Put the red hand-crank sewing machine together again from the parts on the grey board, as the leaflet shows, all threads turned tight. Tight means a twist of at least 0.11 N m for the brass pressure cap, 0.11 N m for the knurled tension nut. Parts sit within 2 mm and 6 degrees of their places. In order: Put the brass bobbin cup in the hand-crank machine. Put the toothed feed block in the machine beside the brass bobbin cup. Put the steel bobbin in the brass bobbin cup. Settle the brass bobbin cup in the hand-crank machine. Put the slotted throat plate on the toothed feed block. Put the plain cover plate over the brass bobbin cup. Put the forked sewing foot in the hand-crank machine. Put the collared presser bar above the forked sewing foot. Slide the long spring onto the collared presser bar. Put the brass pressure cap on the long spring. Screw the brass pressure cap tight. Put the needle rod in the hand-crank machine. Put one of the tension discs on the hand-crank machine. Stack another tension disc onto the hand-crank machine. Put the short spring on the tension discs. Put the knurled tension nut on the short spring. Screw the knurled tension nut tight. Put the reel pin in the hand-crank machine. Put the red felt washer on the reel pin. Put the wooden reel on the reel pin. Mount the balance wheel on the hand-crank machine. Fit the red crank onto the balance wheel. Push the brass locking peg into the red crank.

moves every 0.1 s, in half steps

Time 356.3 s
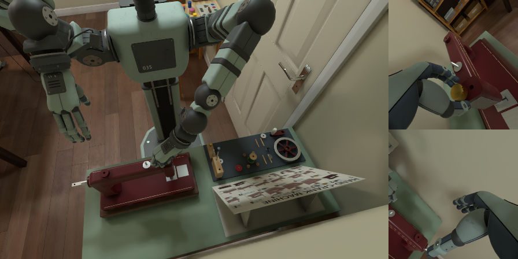C557 R442591321500600501526501403080t513490603i518589604m503590605r489590602e378549375 L481649321500600500585500553038t513486604i520435606m506435605r491466555e540564379

L499498503500406500500
L498498501497406499500
L500498500499406498500
L498500501500406500500e416482493
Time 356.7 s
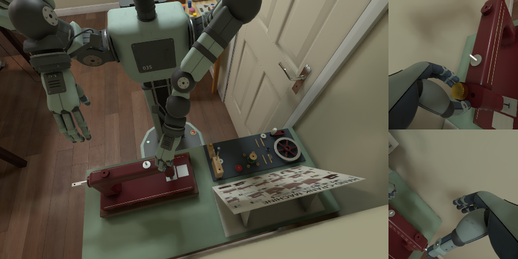C557 R442591321500600500526501403080t513490603i518589604m503590605r489590602e378549375 L481649321501600500529500596038t513486604i520435606m506435605r491466555e530557382

L498500501498406501500
L500498500498414501500
L501500502500430500500
L502500503500454500500
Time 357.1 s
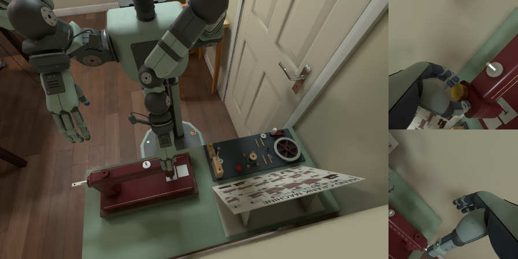C557 R442591320500600501526501403080t513490603i518589604m503590605r489590602e378549375 L480649321500600499471501596038t513486604i520435606m506435605r491466555e511556380

L502498503
L501498502500496500500
hold
Li500501500m500501500
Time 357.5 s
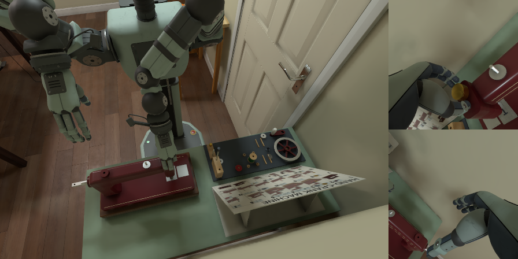C557 R442591321500600501526501403080t513490603i518589604m503590605r489590602e379549375 L480649321500600499466501594038t513486604i520435606m506435605r491466555e509557380

Lt500497501i500504500m500504500
Lt500496501i500506500m500505500
Lt500495500i500506500m500505500
Lt500495500i500506500m500505500
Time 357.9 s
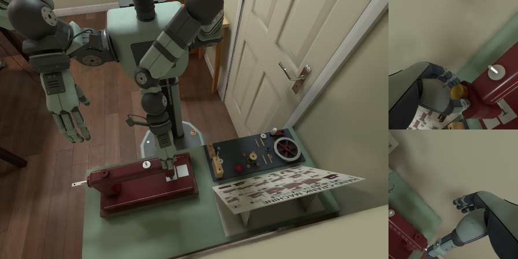C557 R442591320500600501526501403080t513490603i518589604m503590605r489590602e378549375 L480649321501600499467501594028t513482605i520441606m506440605r491466555e508557380

Lt500494500i500506500m500505500
Li500506500m500505500
Lt499500500i500501500m500506500
Lt500494499i499504499m500503499
Lt501486496i499507497m499505497r500500498
Lt502480494i499511497m499508496
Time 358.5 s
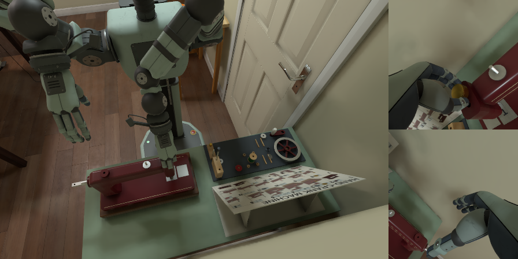C557 R442591320500600501526501403080t513490603i518589604m503590605r489590602e378549375 L480649321501600499467501594022t513479605i520444606m505444606r491466555e508557380

Lt502480494i499510497r500500497
Li498511497m500509497
L502498503r500500498
Li498512497r500500498
Li499511497r500500498
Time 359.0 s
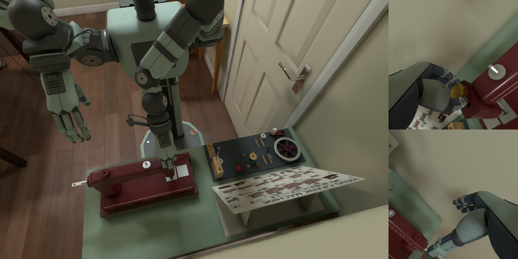C557 R442591320500600501526501403080t513490603i518589604m503590605r489590602e378549375 L480649321500600499467501594021t512478605i520444606m505445605r491466551e508557380

L502498503500514500500t502487497i499509498m500506498r500500498
L501498504500538500500t502487496r500499498
L501498504500564500500r500499498
L501498504500584500500t501486496i498509497r500499498
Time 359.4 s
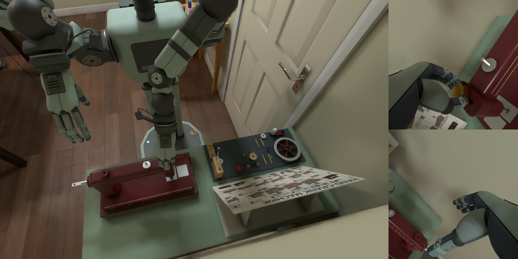C557 R442591320500600501526501403080t513490603i518589604m503590605r489590602e378549375 L480649321501600500502500600021t513478604i520444606m505444605r491465549e517555381

L502498506500592500500t501485496i498510497m500507497r500499498
L502498506500594500500t501483496i498511497m500508497
L501498504500596500500t501482494i498512496m499509496r500499499e580536494
L501498504501598502500i498513496
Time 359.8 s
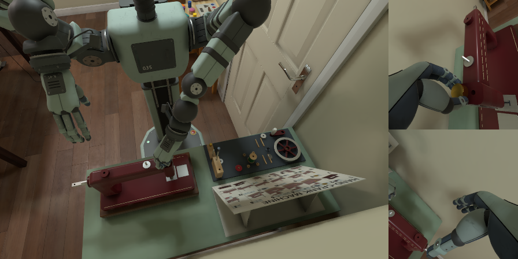C557 R442591320500600501526501403080t513490603i518589604m503590605r489590602e378549376 L480649321501600499567500574020t513477605i520444606m505444605r491464547e536559381

L501498504501596502500
L501498504500596500500
L501498504499596498500
L501498504499596498500
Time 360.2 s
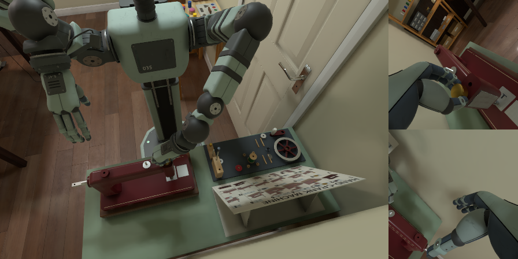C557 R442591320500600500526501403080t513490603i518589604m503590605r489590602e378549376 L480649321501600498600499509020t513478604i520444606m504445605r491464547e538566377

L502498503500596500500
L502498503502596499500
L502498503502594499500
L502498503500594500500
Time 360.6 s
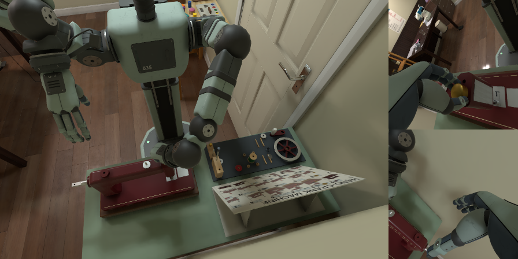C557 R442591320500600500526501403080t513490603i518589604m503590605r489590602e378549376 L480649321500600499580499440020t513478604i520444606m504445605r491464547e526575368

L502498503500584500500
L503498505501568497500
L503498505499544498500
L503498505500518500500
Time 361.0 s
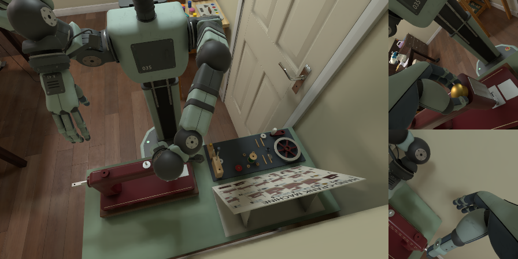C557 R442591320500600501526501403080t513490603i518589604m503590605r489590602e378549376 L480649321500600498546498411020t514478604i520445606m504445605r491464547e515583364

hold
Lt500482494m501508497
hold
L502498503500502500500
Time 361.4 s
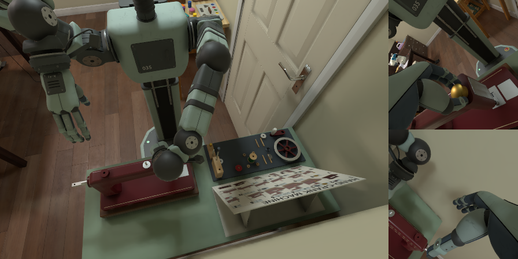C557 R442591320500600500526501403080t513490603i518589604m503590605r489590602e378549376 L480649321500600499546499411020t513478604i520445606m505445605r491464547e515583364

L502498503500506500500
L502498503500512500500
L502498503500516500500
L502498503499518498500
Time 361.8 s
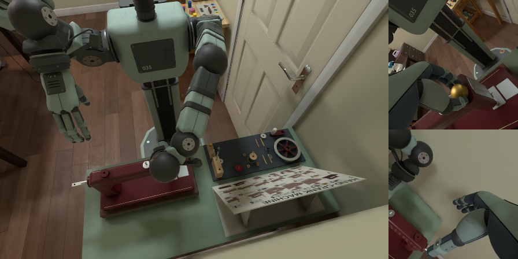C557 R442591320500600501526501403080t513490603i518589604m503590605r489590602e378549376 L480649321500600499537499407020t513478604i520445606m505445605r491464547e513585363

L502498503499518498500
L502498503500518500500
L504498502500518500500
L504498502498516501500
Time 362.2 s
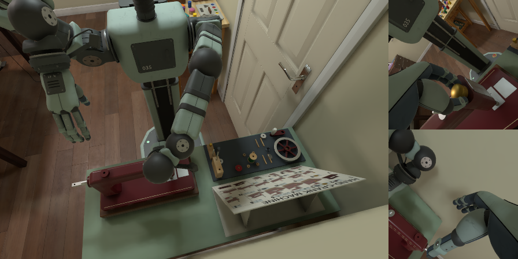C557 R442591321500600500526501403080t513490603i518589604m503590605r489590602e378549376 L480649321501600499523499403020t513478604i520445606m505445605r491464547e510587363

L502498503498514501500
L502498503500508500500
hold
hold
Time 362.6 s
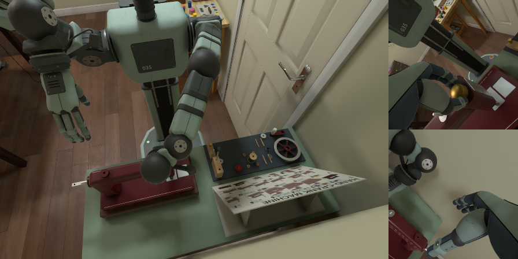C557 R442591320500600501526501403080t513490603i518589604m503590605r489590602e378549375 L480649321500600499519499402020t513478604i520445606m505445605r491464547e509588363

L502498503500506500500
L502498503500512500500
L502498503498514501500
L503498505498516501500
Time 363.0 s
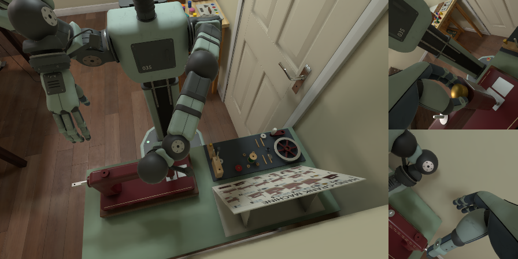C557 R442591321500600501526501403080t513490603i518589604m503590605r489590602e378549376 L480649321500600499510499401020t513478604i520445606m505445605r491464547e508589363

L502498503500518500500
L502498503500518500500
L502498503500520500500
L502498503499518498500
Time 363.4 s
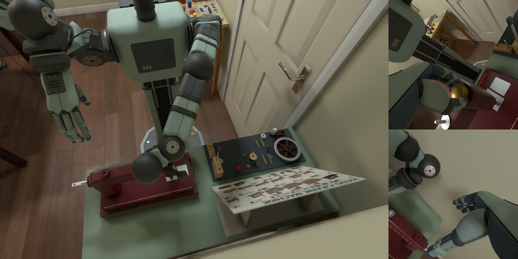C557 R442591321500600500526501403080t513490603i518589604m503590605r489590602e378549376 L480649321500600499495499400020t512478604i520445606m505445605r491464547e505591363

L502498503499516498500
L502498503500512500500e489500502
hold
hold
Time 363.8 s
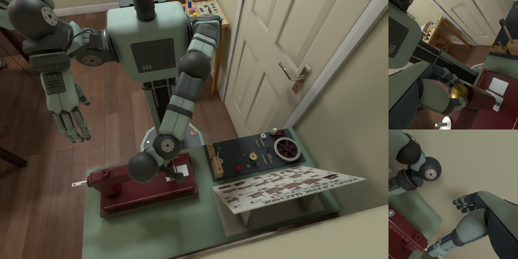C557 R442591321500600500526500403080t513490603i518589604m503590605r489590602e378549375 L480649321501600499489499401020t512478604i520445606m505445605r491464547e503590363

hold
hold
L503498505498506501500
L503498505498512501500
L502498503500514500500
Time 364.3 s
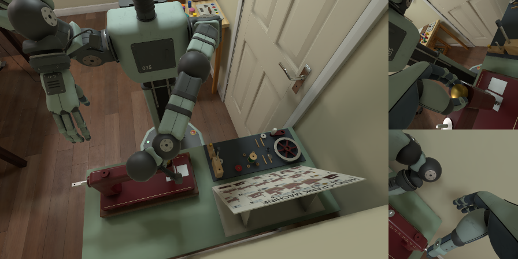C557 R442591320500600501526501403080t513490603i518589604m503590605r489590602e378549375 L480649321500600499483499401020t512478604i520445606m505445605r491464547e503590363

L502498503500516500500
L502498503500518500500
L502498503500518500500
L503498505500518500500e493518497
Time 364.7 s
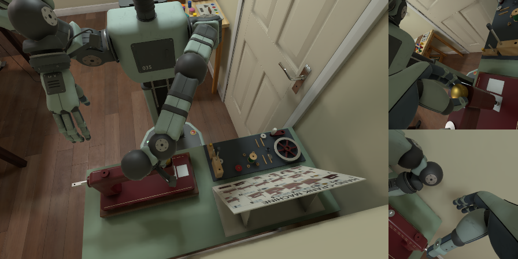C557 R442591321500600500526501403080t513490603i518589604m503590605r489590602e378549375 L480649321500600499470499405020t512478604i520445606m505445605r491464547e500591363

L503498505498518501500
L506498506498516501500e499510498
L506498508498512501500e501512497
L504498507500506500500e497504499
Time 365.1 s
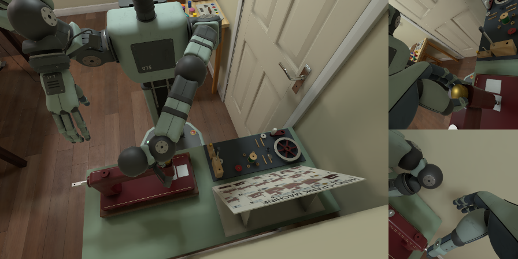C557 R442591320500600501526501403080t513490603i518589604m503590605r489590602e378549376 L481649321499600498460498408020t512479604i520446605m505446605r491464547e500593363

Le498500501
hold
Li499510497m500506498
Lt501485497i499508498m500505499
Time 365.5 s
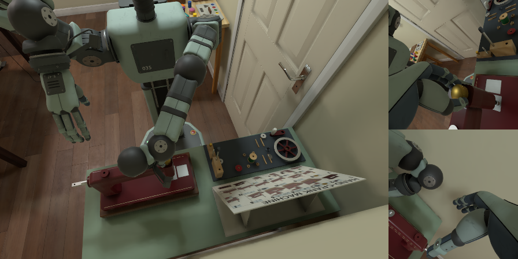C557 R442591320500600501526501403080t513490603i518589604m503590605r489590602e378549376 L481649321500600499460499409021t512479604i520446605m505446605r491464547e500592363

Lt500495499i500503499m500502499
Lt500501500i499500500m500500499
Li500499500m500499500
Li500499500m500499500
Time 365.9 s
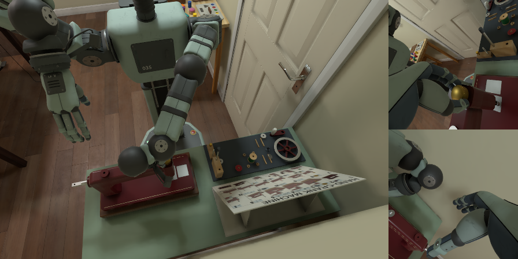C557 R442591321500600500526500403080t513490603i518589604m503590605r489590602e378549376 L481649321500600499460499408025t512482605i520445605m505445605r491464547e500592363

Lt500500499i500498500m500498500
Lt500502500i500496500m500496500
Lt501505500i500492500m500493500r500501502
L503498505t501506500i500492500m500493500r500501504
Lt501503500r500501504
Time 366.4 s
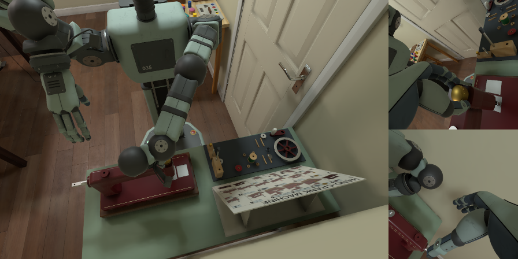C557 R442591321500600501526501403080t513490603i518589604m503590605r489590602e378549376 L481649321500600499460499408035t512486604i520438606m505438605r491465549e500592363

Lm500497500r500501505
Lt500499500r500501504
Lr500501504
hold
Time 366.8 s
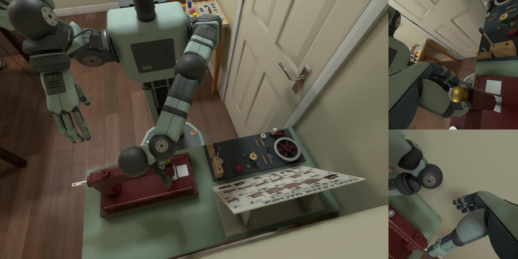C557 R442591320500600501526501403080t513490603i518589604m503590605r489590602e378549376 L481649321500600499460499408038t513486604i520436606m505436605r491466554e500592363

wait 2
Lt500497500i500504500m500503500
Lt500495500i500505500m500504500
Li500506500m500504500
Lt500496500i500506500m500504500
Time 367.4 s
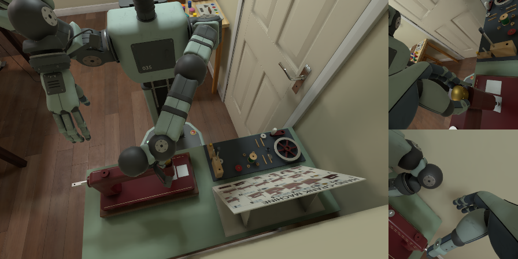C557 R442591320500600501526501403080t513490603i518589604m503590605r489590602e378549376 L481649321500600499460499408031t513483604i520440606m505439605r491466555e500592363

Lt500501500i500506500m500504500
Li500506500m500504500
Li500506500m500504500
Li500506500m500504500
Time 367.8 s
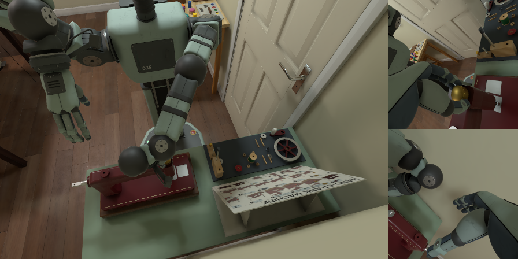C557 R442591321500600501526501403080t513490603i518589604m503590605r489590602e378549376 L481649321500600499460499408026t513484604i520447606m505443605r491466555e500592363

Li500501499m500504500
Li500500499m500504500
Lt500499500i500502499m500500501
Lt500493499i499506499m500502499
Lt501487498i499509498m500505498r500500498
Lt501483496i498510497m500507496
Li498510497r500500497
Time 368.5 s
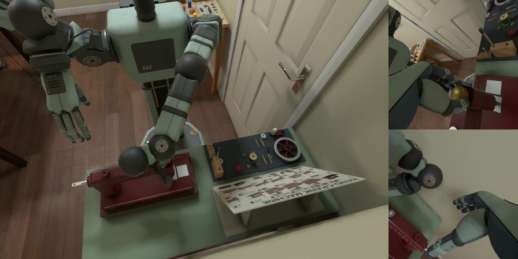C557 R442591320500600501526501403080t513490603i518589604m503590605r489590602e378549376 L481649321500600499460499408021t513481604i520449605m505446605r491466554e500592363

Lt501483496i498511497m500508497
Lr500500498
Lr500500498
Lm499508497r500500498
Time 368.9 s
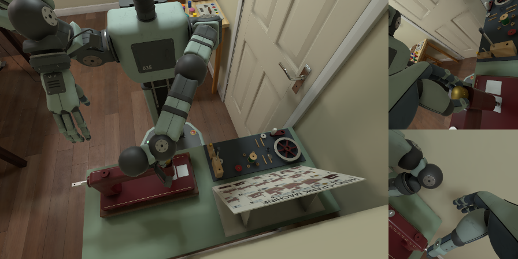C557 R442591321500600500526501403080t513490603i518589604m503590605r489590602e378549376 L481649321500600499460499408020t513481604i521450606m506447605r491466551e500592363

hold
Lr500499498
hold
Lt501482495i497511496r500499498
Lr500499498
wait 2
Lt501491498i499506498m500504498
Lt501500500i501500500m500501500r500500501
Lt500501500i500499500m500499500
hold
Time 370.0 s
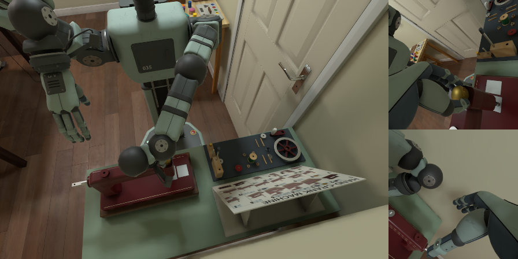C557 R442591321500600500526500403080t513490603i518589604m503590605r489590602e378549376 L481649321500600499460499408023t513483604i521448606m505445605r491464548e500592363

Lt500501500i499499500m500499500
Lm500499500
Lt500505500i499495500m500495500
Lt500507500i500488499m500491500r500501503
Lt500506500i500484498r500501504
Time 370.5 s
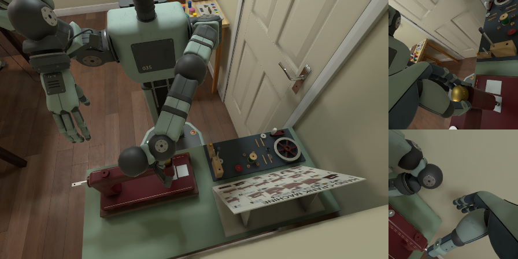C557 R442591320500600501526501403080t513490603i518589604m503590605r489590602e378549376 L481649321500600499460499408035t513488604i520441606m505439605r491465550e500592363

Lt500502500i500491499r500501505
Lt500499500i500497500r500501504
Lt500498500r500501503
Lt500497500i500502500
L501498504i500501500r500500501
hold
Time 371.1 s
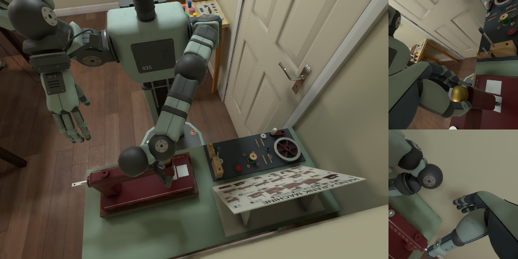C557 R442591320500600501526501403080t513490603i518589604m503590605r489590602e378549376 L481649321500600499460499408038t513486604i520435605m505436605r491466555e500592363

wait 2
Lt500497500i500504500m500504500
Lt500495500i500505500m500505500
Li500505500m500505500
Lt499496500i500505500m500505500
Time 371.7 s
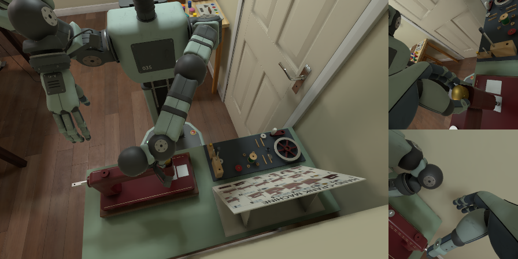C557 R442591320500600501526501403080t513490603i518589604m503590605r489590602e378549376 L481649321500600499460499408029t513482605i520440605m505441605r491466555e500592363

Lt499501500i500505500m500505500
Li500505500m500505500
Lt500501500i500505500m500505500
Li500505500m500505500
Li500505500m500501500
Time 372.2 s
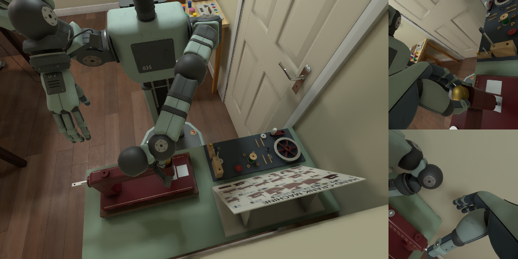C557 R442591321500600500526500403080t513490603i518589604m503590605r489590602e378549376 L481649321500600499460499408024t513484605i520447606m505446606r491466555e500592363

L502500503t500497499i500501499m500502499
Lt501490499i499504499m500504498r500500499
Lt501484497i499506498m500508497r500500497
Lt501486497m500507497
Lt501486497i499508498m500509497
Lr500500498
Lr500500498
Lr500500498
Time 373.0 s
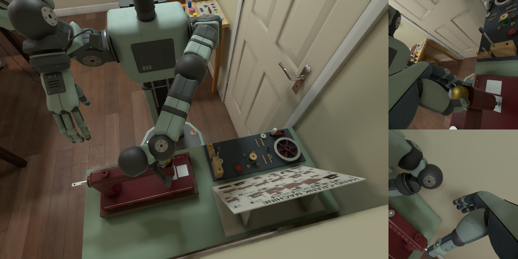C557 R442591321500600500526501403080t513490603i518589604m503590605r489590602e378549376 L481649321500600499460499408021t513481605i520448606m506447606r491466551e500592363

hold
Lt500486497i498506498r500499498
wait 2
Lt500493499i500503499m500504499
Lt501500500i501500500m500501500r500501501
Lt500501500m500499500
Li500499500
Lt500501500m500499500
Li499499500m500499500
Lt500505500i499495500m500495500
